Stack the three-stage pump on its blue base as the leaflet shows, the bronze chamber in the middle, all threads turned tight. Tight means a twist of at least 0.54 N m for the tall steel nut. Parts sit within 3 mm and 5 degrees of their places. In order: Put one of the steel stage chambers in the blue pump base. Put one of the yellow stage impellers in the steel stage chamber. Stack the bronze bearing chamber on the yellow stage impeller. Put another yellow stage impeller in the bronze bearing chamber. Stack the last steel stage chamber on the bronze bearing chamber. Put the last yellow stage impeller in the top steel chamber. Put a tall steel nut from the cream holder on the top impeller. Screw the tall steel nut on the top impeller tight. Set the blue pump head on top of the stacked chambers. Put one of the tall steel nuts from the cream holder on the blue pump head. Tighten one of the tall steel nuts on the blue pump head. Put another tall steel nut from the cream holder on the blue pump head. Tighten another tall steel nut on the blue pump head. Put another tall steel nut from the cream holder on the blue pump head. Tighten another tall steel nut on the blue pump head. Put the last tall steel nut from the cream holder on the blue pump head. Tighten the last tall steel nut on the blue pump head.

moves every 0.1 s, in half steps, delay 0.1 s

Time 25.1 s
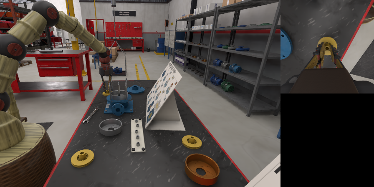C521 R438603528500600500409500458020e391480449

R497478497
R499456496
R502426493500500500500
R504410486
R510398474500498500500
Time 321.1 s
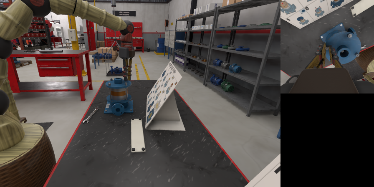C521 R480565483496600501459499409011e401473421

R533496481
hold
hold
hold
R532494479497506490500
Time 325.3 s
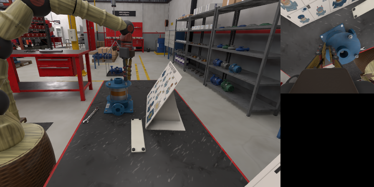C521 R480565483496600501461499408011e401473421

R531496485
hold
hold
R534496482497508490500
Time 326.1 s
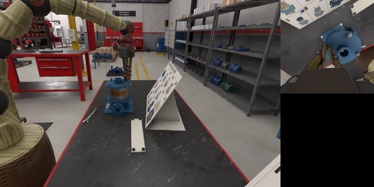C521 R480565483495600502457500410011e402473421

R536496478497510490500
R538496477497514490500
hold
R532496479
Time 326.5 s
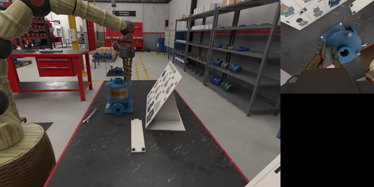C521 R480565483495600502452500412013e402473421

R528496480
hold
R528496480494504489500
R529496479495508491500
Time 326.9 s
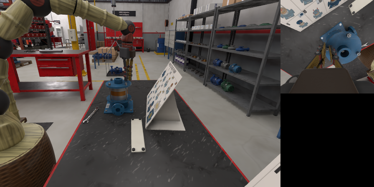C521 R481565483496600502452500412012e402473420

R531496475495512491500
hold
hold
R531496475495510491500
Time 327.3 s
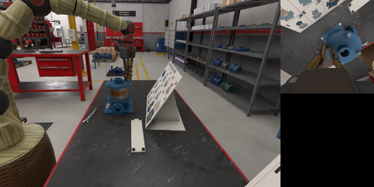C521 R481565483496600502449500414013e402473420

R532496473495514491500
hold
R532496473494508489500
hold
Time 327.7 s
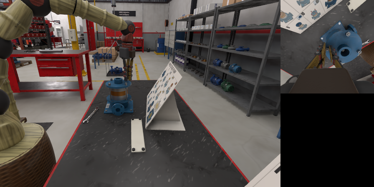C521 R481565483496600503445500416013e402473420

hold
R508496491
R488496505494504489510
R485496507496504493507
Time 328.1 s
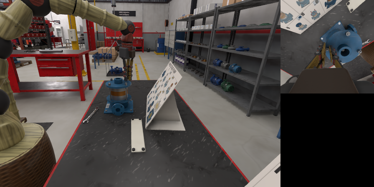C521 R481565483497600502444500417013e401472420

hold
R488496502
hold
hold
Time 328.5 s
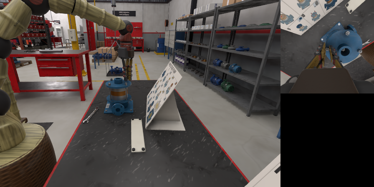C521 R480565483499600501443500418015e398471420

hold
hold
R500498497500466500500
R499496498499436498480
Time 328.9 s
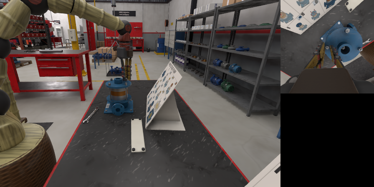C521 R479565484500600501443500418020e398471420

R499496498499450498500
R499496498500480500500
hold
hold
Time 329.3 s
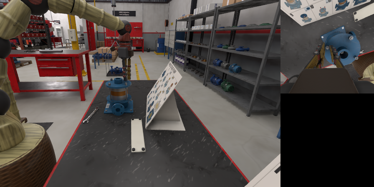C521 R479565484500600500471500404016e398471421

hold
hold
hold
hold
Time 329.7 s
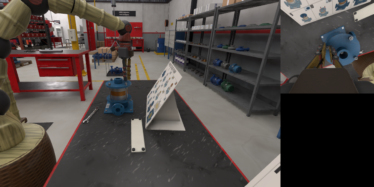C521 R479565484500600500471500404012e398471421

hold
R500496497500502500500
R511496494500512500500
R521496488502522499500
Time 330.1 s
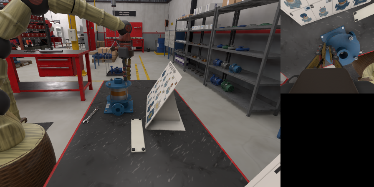C521 R479565484500600500471500404012e398471421

R529496484500528497500
R533496481499528496500
R533496481501520494500
hold
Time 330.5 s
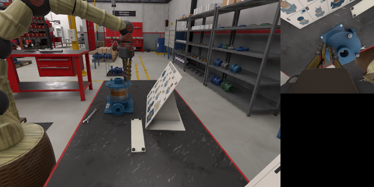C521 R480565483496600501457499410011e401473421

hold
R533496481498510491500
R536496478498514491500
R538496477498514491500
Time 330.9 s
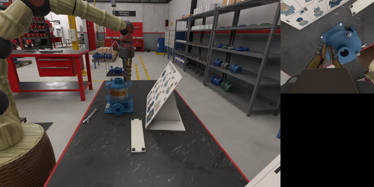C521 R479565483496600501455499411011e401473421

hold
hold
R537496475497518490500
R534496475497528490500
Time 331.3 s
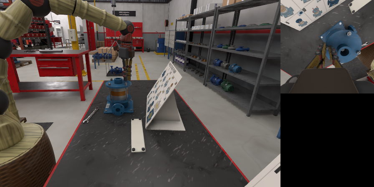C521 R479565483495600502452499412011e402473421

R532496473497524490500
hold
hold
R515496487
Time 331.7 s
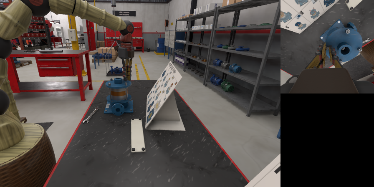C521 R479565483496600503443500418011e401472420

R500496500494506489511
R498494501
R499494498
R500494497
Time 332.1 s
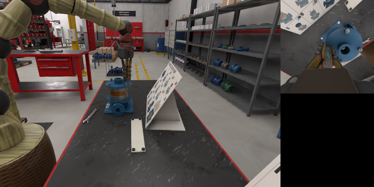C521 R479565483498600501442500419011e399471420

hold
hold
hold
R499496498500502500500
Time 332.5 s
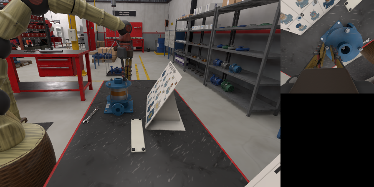C521 R479565484500600500441500419021e398471421

hold
hold
hold
hold
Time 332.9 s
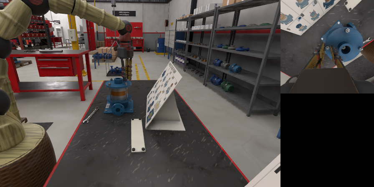C521 R479565484500600500441500420022e398471421

R496476495
R493454495502500499540
R480428485505500493540
R463420474510500487540
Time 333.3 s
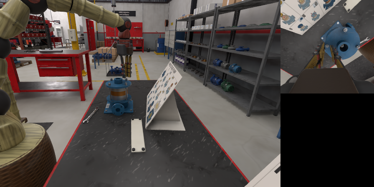C521 R479559483501600501441501420022e397470420

R442422457518500478540
R427436446523500471540
R419446439525500467540
R418450441525500467540
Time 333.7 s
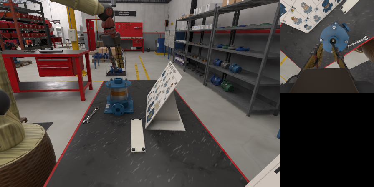C521 R466545474518597515443523421039e376460404

R422454445523500468540
R430458449521500472540
R447468461516500479540
R464478472510500487540
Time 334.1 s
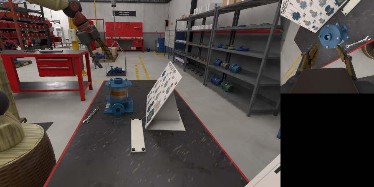C521 R450536462541586532452550428079e341459376

R484490487505500496540
R495494494500500500540
R499496498498500501535
hold
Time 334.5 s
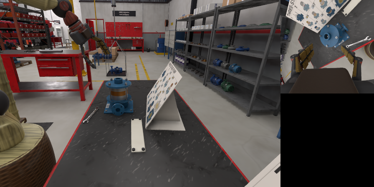C521 R448535461543584533453552429110e337460374

hold
hold
hold
hold
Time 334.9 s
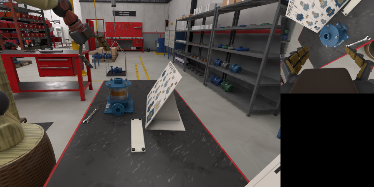C521 R448535461543584533453552429131e338460374

hold
hold
hold
hold
